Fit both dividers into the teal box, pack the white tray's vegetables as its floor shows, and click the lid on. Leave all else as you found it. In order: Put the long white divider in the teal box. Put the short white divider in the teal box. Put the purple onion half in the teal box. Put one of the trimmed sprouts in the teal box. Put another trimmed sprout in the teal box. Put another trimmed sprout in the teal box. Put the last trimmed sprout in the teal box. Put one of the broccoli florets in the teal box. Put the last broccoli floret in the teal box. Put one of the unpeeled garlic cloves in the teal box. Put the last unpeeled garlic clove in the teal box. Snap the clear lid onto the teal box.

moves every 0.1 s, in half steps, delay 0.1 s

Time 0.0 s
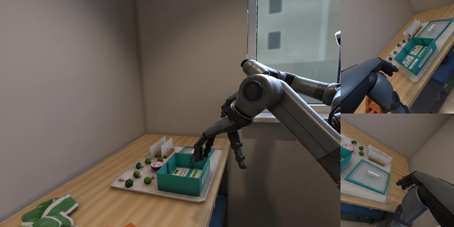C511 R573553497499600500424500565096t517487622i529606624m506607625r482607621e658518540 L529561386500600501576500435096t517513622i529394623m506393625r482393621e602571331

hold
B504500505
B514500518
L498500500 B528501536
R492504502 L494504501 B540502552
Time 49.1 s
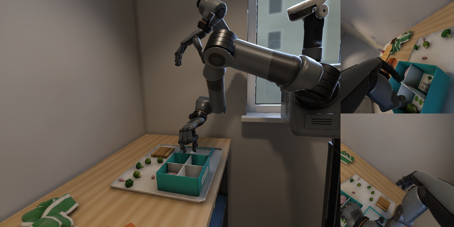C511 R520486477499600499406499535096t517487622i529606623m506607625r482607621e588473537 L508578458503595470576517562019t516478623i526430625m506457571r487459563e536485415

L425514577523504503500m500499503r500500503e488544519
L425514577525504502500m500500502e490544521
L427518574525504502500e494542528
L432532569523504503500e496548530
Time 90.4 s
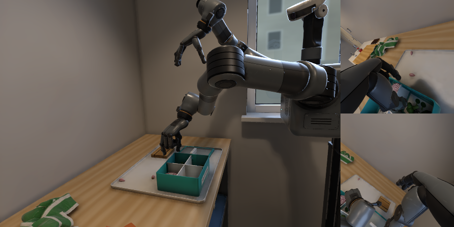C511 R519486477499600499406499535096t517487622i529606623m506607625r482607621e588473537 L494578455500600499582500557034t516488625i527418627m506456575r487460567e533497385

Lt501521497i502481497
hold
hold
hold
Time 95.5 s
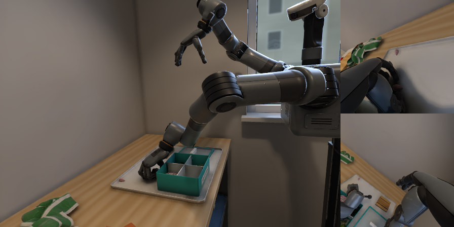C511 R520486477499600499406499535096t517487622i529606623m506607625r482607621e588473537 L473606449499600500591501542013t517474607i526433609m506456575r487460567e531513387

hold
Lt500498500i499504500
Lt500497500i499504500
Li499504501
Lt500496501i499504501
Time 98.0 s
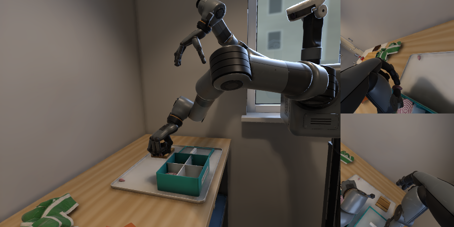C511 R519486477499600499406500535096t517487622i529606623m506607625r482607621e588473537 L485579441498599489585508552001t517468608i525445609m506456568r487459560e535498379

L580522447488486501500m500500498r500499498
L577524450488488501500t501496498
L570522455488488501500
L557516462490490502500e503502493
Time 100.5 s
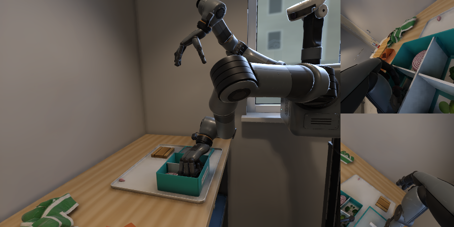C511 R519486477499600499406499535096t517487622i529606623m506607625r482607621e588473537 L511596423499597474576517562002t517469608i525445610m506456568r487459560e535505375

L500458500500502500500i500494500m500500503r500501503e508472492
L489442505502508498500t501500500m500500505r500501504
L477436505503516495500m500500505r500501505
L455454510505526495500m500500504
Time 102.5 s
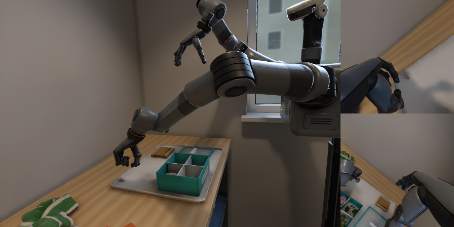C511 R519486477499600499406499535096t517487622i529606623m506607625r482607621e588473537 L449590439507600496592491462005t517469608i525438609m506456575r487460567e534505379

L485540506502512498500
L496524501
hold
hold
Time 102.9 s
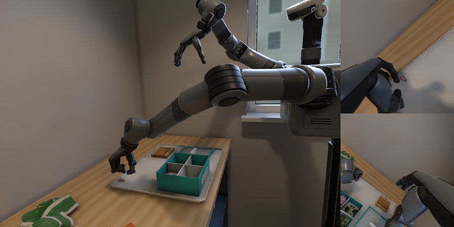C511 R519486477499600499406499535096t517487622i529606623m506607625r482607621e588473537 L447595440508600496590491457005t517469608i525438609m506456575r487460567e532509382

hold
L500502500t500503500i500497500
Lt500509501i501491500
L502502502t500514500i501486500
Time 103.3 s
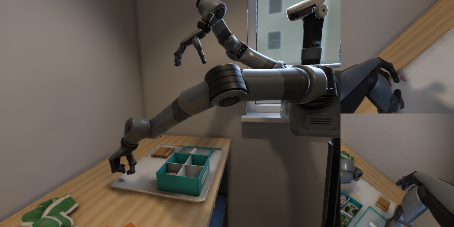C511 R519486477499600499406499535096t517487622i529606623m506607625r482607621e588473537 L447595439508600496590491457007t517470608i525437609m506456575r487460567e532509382

Lt500516504i502483505
Lt499517510i501482512
L502500500t500515515i501488515
Lt500511511
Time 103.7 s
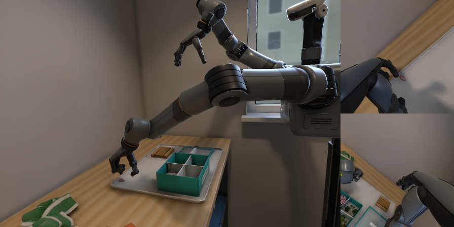C511 R519486477499600499406499535096t517487622i529606623m506607625r482607621e588473537 L447595440508600496590491457037t517489615i527416618m506456575r487460567e532509382

L502502500i500497505
L502502500502500502500i500498501
Le498494502
L502500500500500500500
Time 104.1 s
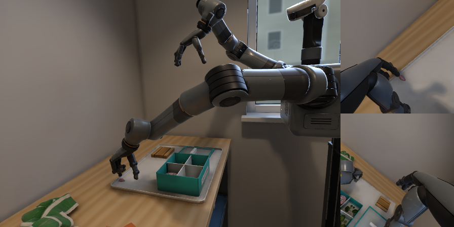C511 R519486477499600499406499535096t517487622i529606623m506607625r482607621e588473537 L447596440508600497590492457047t517497623i527410625m506456575r487460567e532509382

L502500502
hold
L502500502
hold
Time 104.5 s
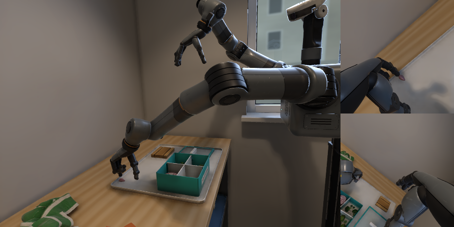C511 R519486477499600499406499535096t517487622i529606623m506607625r482607621e588473537 L448596440508600496590491457048t517497623i527410625m506456575r487460567e532508382

L502500500
hold
L502502500
hold
L502502500
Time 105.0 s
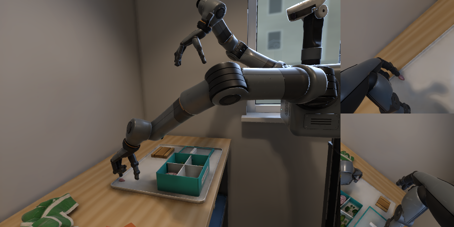C511 R519486477499600499406499535096t517487622i529606623m506607625r482607621e588473537 L448596440508600496590491457048t517497623i527410625m506456575r487460567e532508382

hold
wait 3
L502502502
L502504502
L502508502
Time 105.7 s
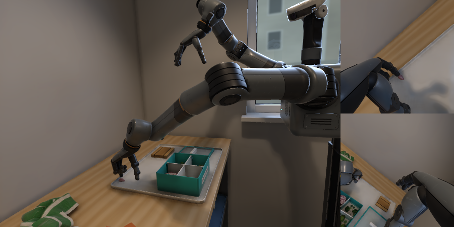C511 R519486477499600499406499535096t517487622i529606623m506607625r482607621e588473537 L448597440508600496590491457048t517497623i528410625m506456575r487460567e532508382

L500510500
L500510500
L500508500
L500508500
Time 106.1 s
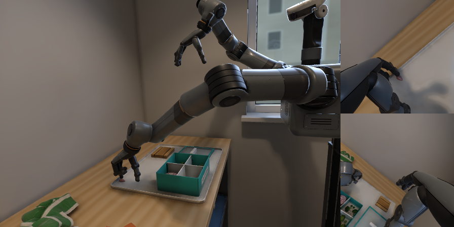C511 R519486477499600499406499535096t517487622i529606623m506607625r482607621e588473537 L448599440508600497590492457048t517497623i528410625m506456575r487460567e532509382

L500508500
L500506500
L502506500
L508504498
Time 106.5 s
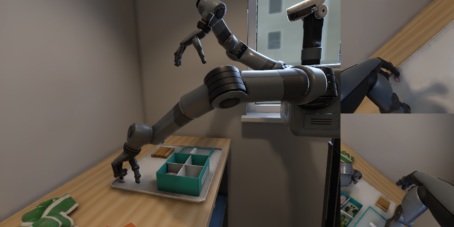C511 R519486477499600499406499535096t517487622i529606623m506607625r482607621e588473537 L448600440508600496590491457048t517497623i528410625m506456575r487460567e532510383

L512502497
L511500495
L511500495
L512500497
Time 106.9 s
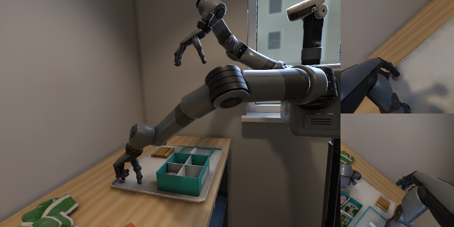C511 R519486477499600499406499535096t517487622i529606623m506607625r482607621e588473537 L451601439508600496590491457048t517497623i528410625m506456575r487460567e532510381

L512500497
L512500497
L512500497
L511500495
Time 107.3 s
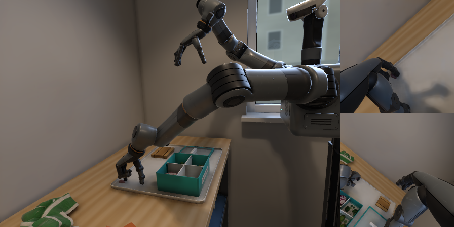C511 R519486477499600499406499535096t517487622i529606623m506607625r482607621e588473537 L453601439508600497590491457048t517497623i528410625m506456575r487460567e533509379

L512500497
L510500498
L510500498
L511500495
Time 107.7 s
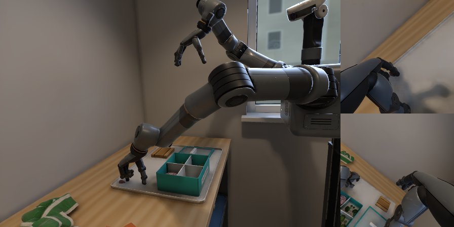C511 R519486477499600499406499535096t517487622i529606623m506607625r482607621e588473537 L455601438508600496590491457048t517497623i528410625m506456575r487460567e534508377

L511500495
L512500497
L512500497
L512500497
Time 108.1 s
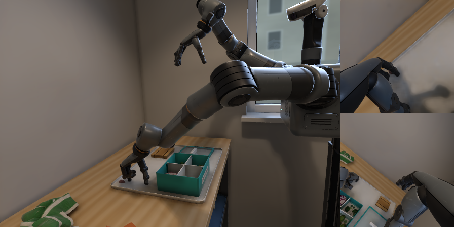C511 R519486477499600499406499535096t517487622i529606623m506607625r482607621e588473537 L458601437508600497590491457048t517497623i528410625m506456575r487460567e535508375

L511500495
L511500495
L508496498
L504492499
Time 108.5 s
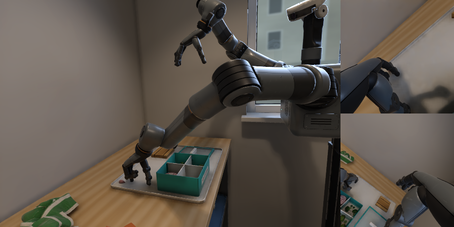C511 R519486477499600499406499535096t517487622i529606623m506607625r482607621e588473537 L460601436508600496590491457048t517497623i528410625m506456575r487460567e536507372

L500488500
L500488500
L500488502
L502488502e500488502
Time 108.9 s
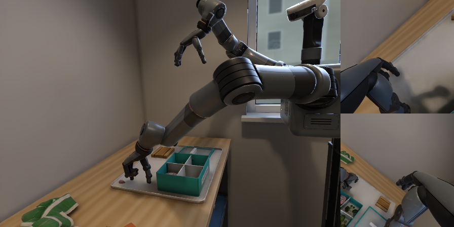C511 R519486477499600499406499535096t517487622i529606623m506607625r482607621e588473537 L460599436508600496590491457048t517497623i528410625m506456575r487460567e536506372

L500488500
L500488498
hold
hold
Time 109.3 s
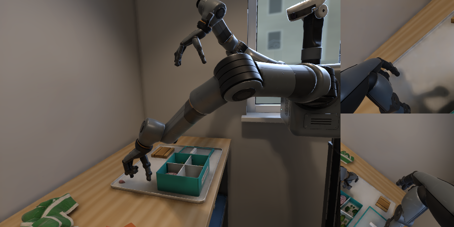C511 R519486477499600499406499535096t517487622i529606623m506607625r482607621e588473537 L460596436508600497590491457048t517497623i528410625m506456575r487460567e537504372

hold
L485486495501502504500
L469472491501502506500
L456460486504500507500
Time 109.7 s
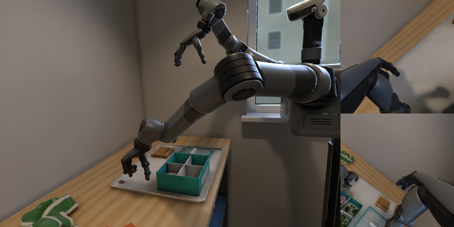C511 R519486477499600499406499535096t517487622i529606623m506607625r482607621e588473537 L458594436506600497590493456048t517497623i528410625m506456575r487460567e537504372

L454458486504500509500
L458460487504500509500
L471472490503500505500
L485486495
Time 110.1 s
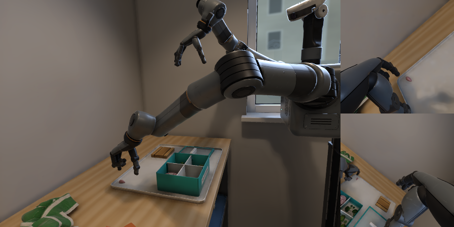C511 R519486477499600499406499535096t517487622i529606623m506607625r482607621e588473537 L448586433500600500590500456048t517497623i528410625m506456575r487460567e537502372

hold
hold
L500500500
L500502500
L495520507497506495500
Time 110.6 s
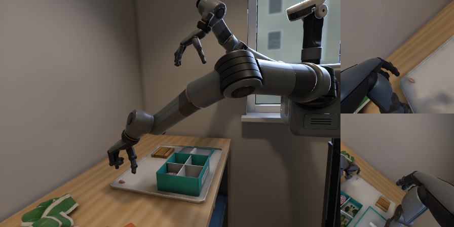C511 R519486477499600499406499535096t517487622i529606623m506607625r482607621e588473537 L447585433500600500590500456048t517497623i528410625m506456575r487460567e537502372

L493540514493510489500
L495546515493510489500e483520541
L498542509496508493500
L498524502
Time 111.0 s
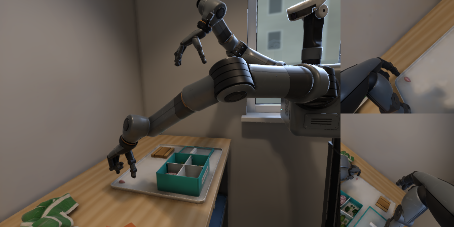C511 R519486477499600499406499535096t517487622i529606623m506607625r482607621e588473537 L447592435506600497587493452048t517497623i528410625m506456575r487460567e534506378

L502506500500502498500
L502498498
hold
hold
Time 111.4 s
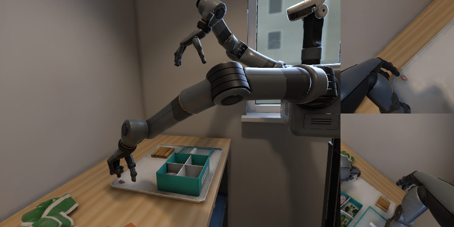C511 R520486476499600499406499535096t517487622i529606623m506607625r482607621e588473537 L447595435508600496586491450048t517497623i528410625m506456575r487460567e533508380

hold
hold
L502500502
L505504503
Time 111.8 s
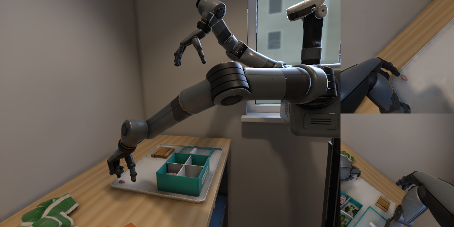C511 R519486477499600499406500535096t517487622i529606623m506607625r482607621e588473537 L446595435508600496586491450048t517497623i528410625m506456575r487460567e533508380

L507506503
L509508504
L509508502
L506508501498500502500
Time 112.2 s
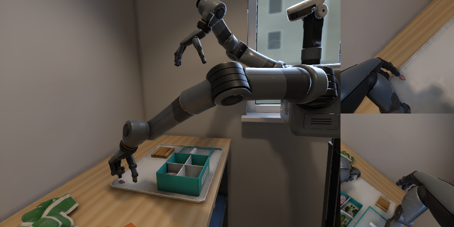C511 R519486477499600499406499535096t517487622i529606623m506607625r482607621e588473537 L448596436508600496586491450048t517497623i528410625m506456575r487460567e533508380

L504510501
L500508502
L500508500
L500498500
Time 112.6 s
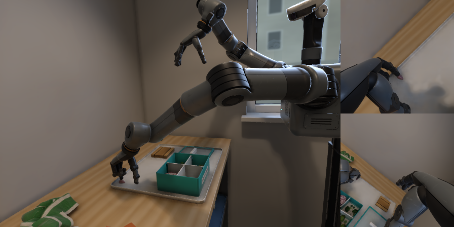C511 R520486477499600499406499535096t517487622i529606623m506607625r482607621e588473537 L449598436507600495586492450048t517497623i528410625m506456575r487460567e533508380

hold
hold
hold
hold
hold
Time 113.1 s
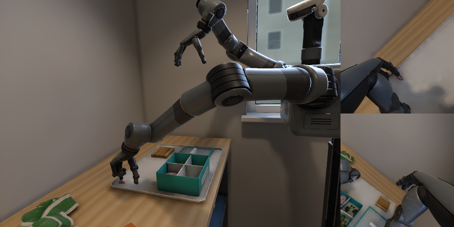C511 R519486477499600499406499535096t517487622i529606623m506607625r482607621e588473537 L448598436507600495586492450048t517497623i528410625m506456575r487460567e533508380

L508502500
L516504498
L524502497
L530500497
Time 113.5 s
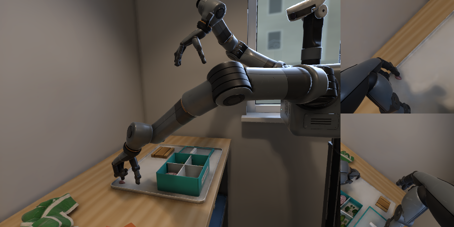C511 R519486477499600499406500535096t517487622i529606623m506607625r482607621e588473537 L451598436507600495586492450048t517497623i528410625m506456575r487460567e533508379

L534500498
L534498498
L532498497
L530498497
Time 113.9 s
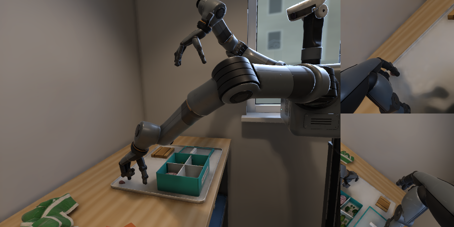C511 R519486477499600499406500535096t517487622i529606623m506607625r482607621e588473537 L459598435507600495586492450048t517497623i528410625m506456575r487460567e536505372

L520492499
L506484501
L500478502
L500480500
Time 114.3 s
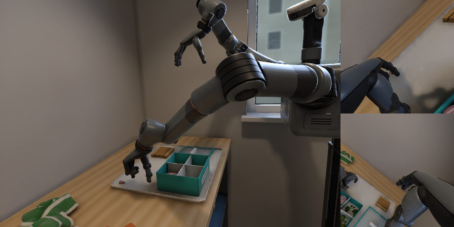C511 R519486477499600499406499535096t517487622i529606623m506607625r482607621e588473537 L461596435507600495586492450048t517497623i528410625m506456575r487460567e537504370

L500488500
hold
L500498500
hold
hold
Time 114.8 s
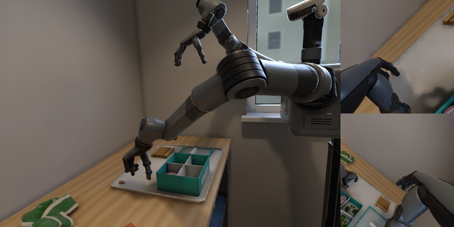C511 R519486477499600499406499535096t517487622i529606623m506607625r482607621e588473537 L461594435507600495586492450048t517497623i528410625m506456575r487460567e538503370

hold
L485486495502500502500e499488506
L467472491503500505500e499488506
L454460488506500507500
L449456485506500507500
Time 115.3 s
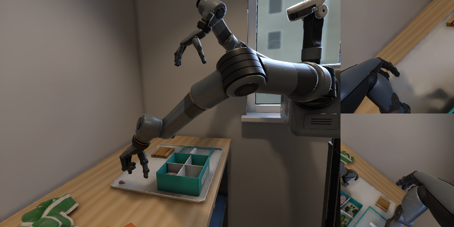C511 R519486477499600499406499535096t517487622i529606623m506607625r482607621e588473537 L458591434505600497586494449048t517497623i528410625m506456575r487460567e538501370

L458462487504500507500
L470474493503500505500
L485486495
L496496499
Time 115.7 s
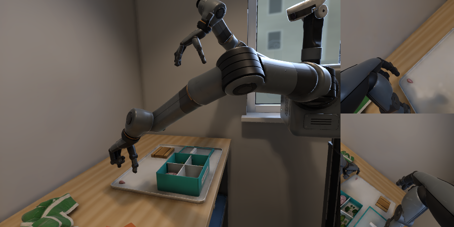C511 R519486477499600499406499535096t517487622i529606623m506607625r482607621e588473537 L448583432500600500586500449048t517497623i528410625m506456575r487460567e538501371

hold
hold
L497514505497500497500
L494530512494500493500
L495542513494500491500
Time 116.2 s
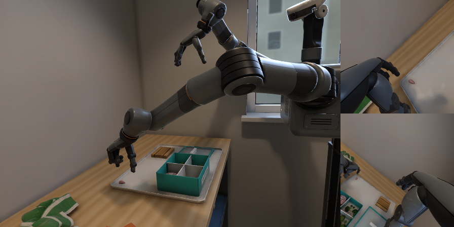C511 R520486477499600499406499535096t517487622i529606623m506607625r482607621e588473537 L447584432501600500586499450048t517497623i528410625m506456575r487460567e537501372

L496548509494500491500
L499542504
L500530502500500498500
L500516500
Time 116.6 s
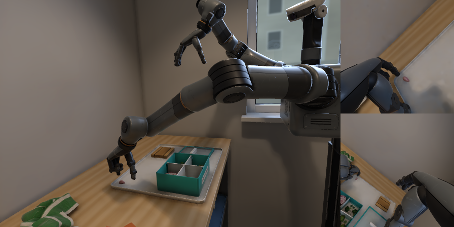C511 R519486477499600499406500535096t517487622i529606623m506607625r482607621e588473537 L447593434507600496586492450048t517497623i528410625m506456575r487460567e534507378

Le497498507
L500500500
hold
hold
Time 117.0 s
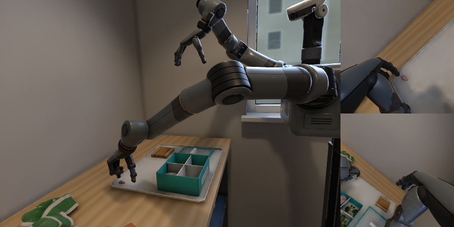C511 R519486477499600499406499535096t517487622i529606623m506607625r482607621e588473537 L447595434507600496586492450048t517497623i528410625m506456575r487460567e533507379

L504502501
L509506502498500500500
L509506502
L507506505
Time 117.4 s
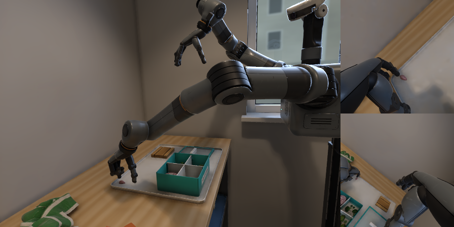C511 R519486477499600499406499535096t517487622i529606623m506607625r482607621e588473537 L448596434507600495586491450048t517497623i528410625m506456575r487460567e533507379

L509506504
L507510503
L502510500
L500510500
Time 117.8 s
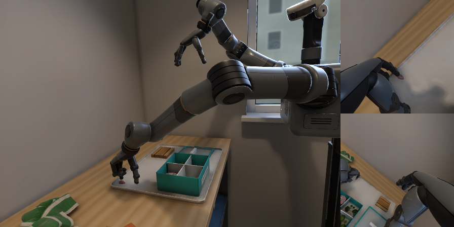C511 R519486477499600499406499535096t517487622i529606623m506607625r482607621e588473537 L449597435507600495586492450048t517497623i528410625m506456575r487460567e533507379

L500508498
L500508500
L500498500
hold
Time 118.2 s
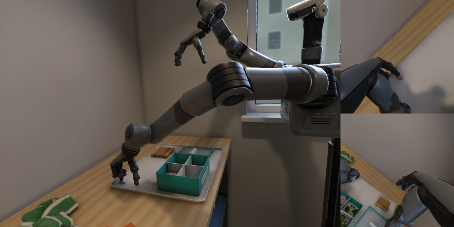C511 R520486477499600499406499535096t517487622i529606623m506607625r482607621e588473537 L449599435507600495586492449048t517497623i528410625m506456575r487460567e533508379

hold
hold
hold
hold
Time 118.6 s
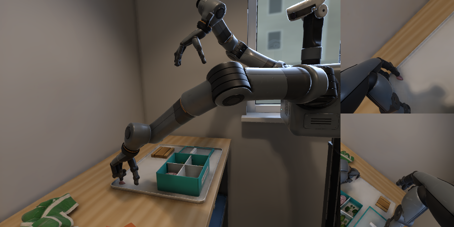C511 R519486477499600499406499535096t517487622i529606623m506607625r482607621e588473537 L449598435507600495586492450048t517497623i528410625m506456575r487460567e533508379

L508502498
L516504498
L524502497
L532500497
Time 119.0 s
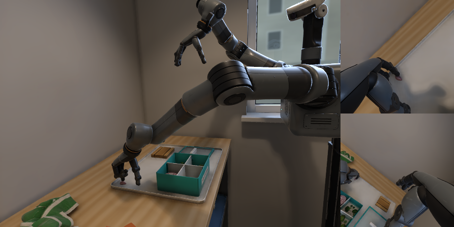C511 R519486477499600499406500535096t517487622i529606623m506607625r482607621e588473537 L451599434507600495586491450048t517497623i528410625m506456575r487460567e534507378

L533498499
L533498499
L533500499
L530498497
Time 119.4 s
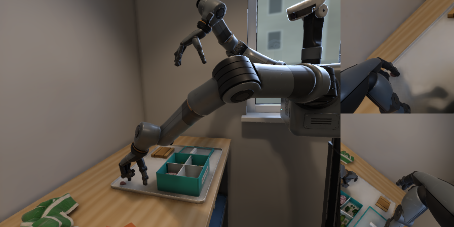C511 R519486477499600499406500535096t517487622i529606623m506607625r482607621e588473537 L458599434507600495586491450048t517497623i528410625m506456575r487460567e536505373

L520490499
L508482500
L502478502
L500480500
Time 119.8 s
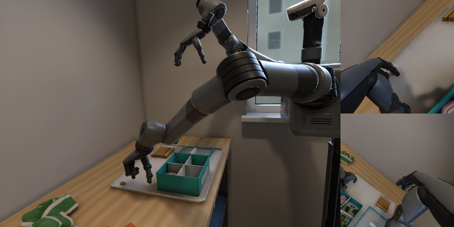C511 R519486477499600499406499535096t517487622i529606623m506607625r482607621e588473537 L462596434507600495586491449048t517497623i528410625m506456575r487460567e538503370

Le501486504
L500496500
hold
hold
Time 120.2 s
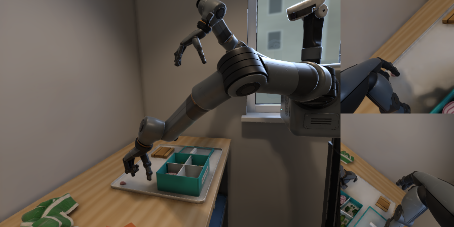C511 R519486477499600499406499535096t517487622i529606623m506607625r482607621e588473537 L462594434507600495586491449048t517497623i528410625m506456575r487460567e538501370

L485486495500500502500
L467472491503500505500
L452460488506500507500
L450458487506500507500
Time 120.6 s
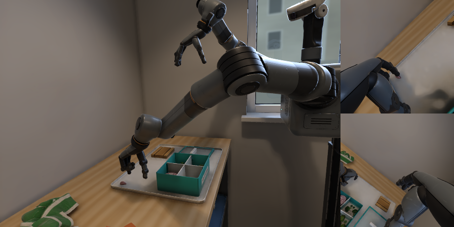C511 R519486477499600499406499535096t517487622i529606623m506607625r482607621e588473537 L457590432505600497586494449048t517497623i528410625m506456575r487460567e538501370

L455462490504502507500
L467472491503502505500
L485484495
hold
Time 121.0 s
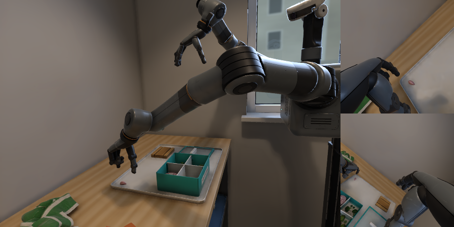C511 R519486477499600499406499535096t517487622i529606623m506607625r482607621e588473537 L448583430501600500586499449048t517497623i528410625m506456575r487460567e538500371

hold
L500500500
L498504500
L497528505495506495500
L495552507491512490500
